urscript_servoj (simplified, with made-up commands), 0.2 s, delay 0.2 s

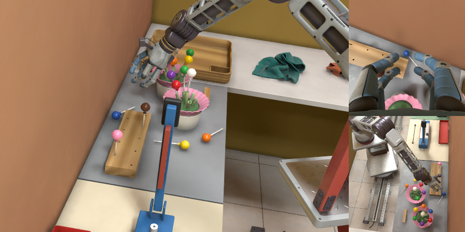R joints -33 57 77 50 28 -11, 798 500 195, 16 53 -83, 98 -1 19, 31, tips 18 -24 146, 18 24 146, -18 24 147, -18 -24 146. Torso joints 554. Base. Camera -430 751 896, 79 -26 -56, -23 -97 11
servoj([-0.5732, 0.9880, 1.3460, 0.8667, 0.4905, -0.1847])
rq_move(192)
set_thumb([0.018, -0.024, 0.146])
set_index([0.018, 0.024, 0.146])
set_middle([-0.018, 0.024, 0.147])
set_ring([-0.018, -0.024, 0.146])
set_torso([0.554])
set_base([0.000, 0.000, 0.0000])

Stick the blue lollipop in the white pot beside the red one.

servoj([-0.6527, 1.1625, 1.1125, 0.5026, 0.4466, 0.5387])
rq_move(191)
set_index([0.018, 0.024, 0.147])
set_base([0.000, 0.000, -0.0002])
